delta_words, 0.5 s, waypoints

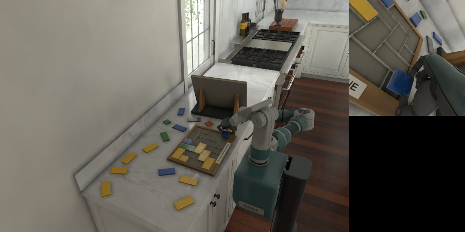R 272 1072 1374, 10 98 19, -87 -1 50, 26, tips 17 20 107, 16 75 107, 6 45 63, -10 43 56, -22 42 51. Base. Camera 1110, -4 55 83, 100 6 0

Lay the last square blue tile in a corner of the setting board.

R right 2 down 20 away 1 tipright 1 close 15t501513496i502486495m500499501r500499500l501500500 B500499500
